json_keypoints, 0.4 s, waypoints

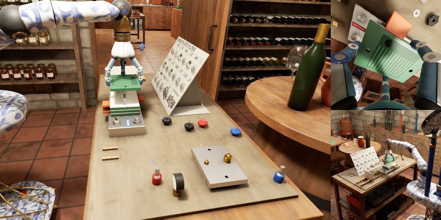R 644 -79 172, 0 1 -100, -1 -100 -1, 120, tips 0 -68 148, 60 33 147, -59 33 147. Base. Camera 594 -962 479, 22 87 -45, 97 -23 4
{"arm": {"points": [643.1, -79.5, 292.0, 644.2, -8.6, 172.5, 642.9, -148.7, 171.5], "thumb": [0.0, -67.9, 148.3], "index": [60.0, 32.6, 147.4], "middle": [-59.3, 32.8, 147.2]}, "base": [0.0, 0.0, 0.000]}

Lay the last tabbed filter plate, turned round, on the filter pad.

{"arm": {"points": [638.9, -79.1, 280.7, 640.0, -15.5, 161.2, 639.0, -141.0, 160.3], "thumb": [0.0, -42.3, 149.0], "index": [17.0, 14.7, 144.4], "middle": [-17.3, 15.8, 144.2]}, "base": [-0.5, -0.3, 0.000]}
